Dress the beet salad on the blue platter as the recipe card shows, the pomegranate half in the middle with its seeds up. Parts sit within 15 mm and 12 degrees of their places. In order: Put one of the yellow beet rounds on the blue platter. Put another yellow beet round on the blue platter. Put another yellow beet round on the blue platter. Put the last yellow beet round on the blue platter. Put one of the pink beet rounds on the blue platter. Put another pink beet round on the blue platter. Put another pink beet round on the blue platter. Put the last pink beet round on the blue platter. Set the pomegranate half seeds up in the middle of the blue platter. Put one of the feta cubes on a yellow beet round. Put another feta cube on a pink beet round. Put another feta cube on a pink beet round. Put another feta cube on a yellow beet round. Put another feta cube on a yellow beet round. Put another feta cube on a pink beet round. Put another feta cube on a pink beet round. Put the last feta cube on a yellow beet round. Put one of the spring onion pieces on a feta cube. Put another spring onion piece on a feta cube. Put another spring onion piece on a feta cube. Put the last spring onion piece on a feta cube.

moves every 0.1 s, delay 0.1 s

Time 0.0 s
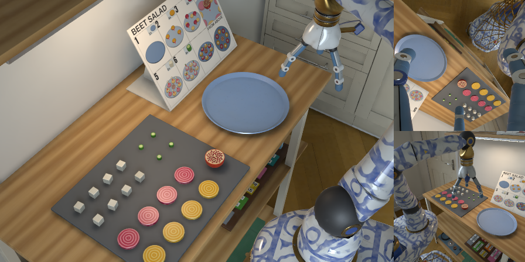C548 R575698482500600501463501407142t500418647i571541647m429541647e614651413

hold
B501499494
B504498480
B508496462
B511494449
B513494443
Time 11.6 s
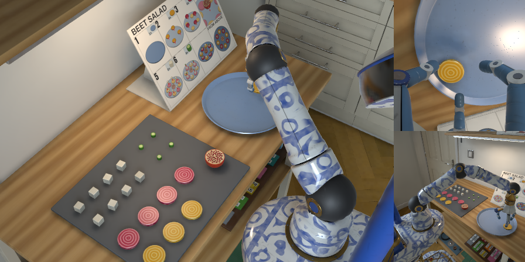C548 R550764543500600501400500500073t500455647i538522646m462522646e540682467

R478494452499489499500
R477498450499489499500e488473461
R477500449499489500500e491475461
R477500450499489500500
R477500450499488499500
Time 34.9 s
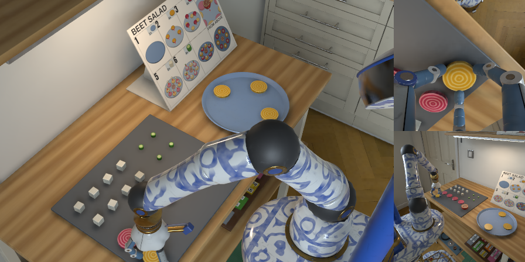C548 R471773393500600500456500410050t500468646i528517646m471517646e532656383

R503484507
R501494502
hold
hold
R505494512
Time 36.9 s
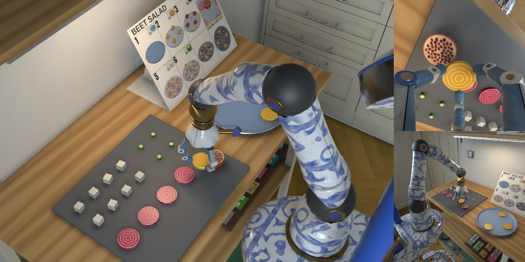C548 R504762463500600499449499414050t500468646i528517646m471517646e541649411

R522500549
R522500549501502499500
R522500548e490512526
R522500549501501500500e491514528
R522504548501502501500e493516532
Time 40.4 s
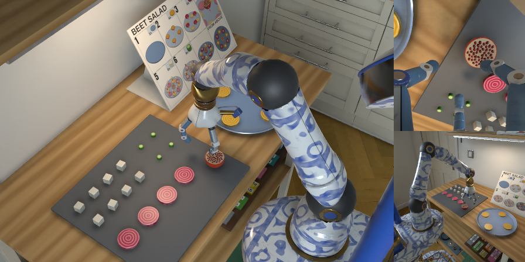C548 R503762476500600501447501415075t500455647i539523646m460523646e535653418

R474503460499499500500
R477506464
R484509475499499500500
R490511485
R495507493500499501500
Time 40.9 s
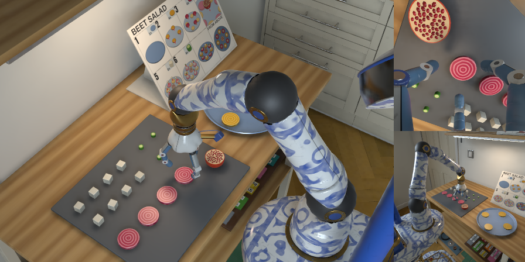C548 R491765458501600500449500414075t500455647i539523646m460523646e533652409

R499502498
hold
hold
R499511500t500503500i498499500m502499500
R498522499t500508500i493496500m507496500e484511501
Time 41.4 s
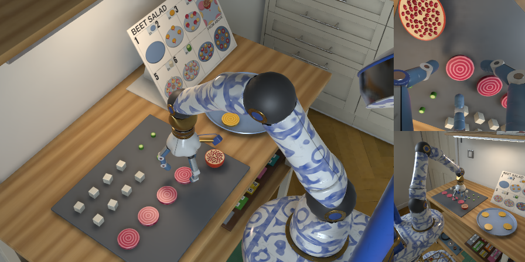C548 R490767457500600500450500414075t500455647i539523646m460523646e533653409

R499523499t500512500i490494500m510494500
R500516500t500512500i490494500m510494500
R501508500500500500500t500507500i490494500m510494500
R501505500t500505500i496497500m504498500
Rt500502499i498498499m502499499
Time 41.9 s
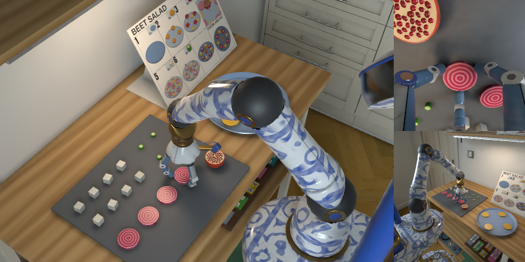C548 R490774457500600500450500414053t500466647i530518647m470517647e527657410

Rt500506498i494497498m506497498
Rt500509497i490494497m510495497
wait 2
R500503500
R500497500
R501489501
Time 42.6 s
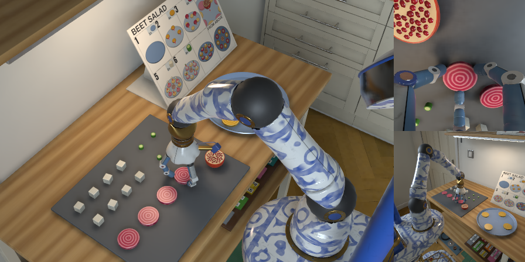C548 R490774457500600500450500414050t500468646i529517646m471517646e527657410

R505475504
R507467507
R505477506
hold
R500499500
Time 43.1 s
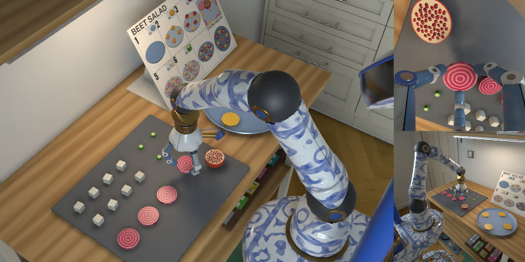C548 R492763459500600500450500414050t500468646i529517646m471517646e534652409

hold
R502499502
R509498510
R518497520
R528498530500499500500
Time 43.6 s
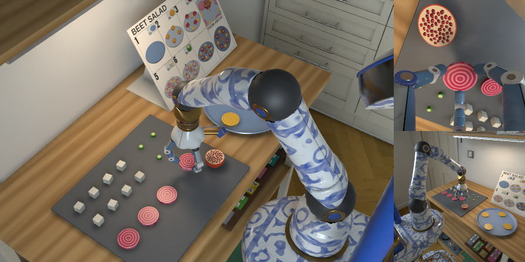C548 R494763462500600500450500414050t500468646i529517646m471517646e535652410

R533498537e504500516
R535499539500499500500e502502517
R536500539e502502520
R536500540500499500500e503503522
R536500540e503505523
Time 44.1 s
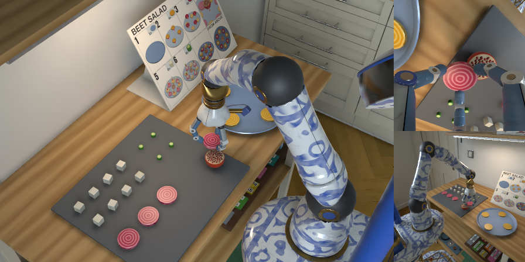C548 R513762482500600500451500413050t500468646i529517646m471517646e538652419

R536500540e503506524
R536499539501499500500e503507525
R536500539e503508525
R536500540501499500500e504510528
R536500539e505511529
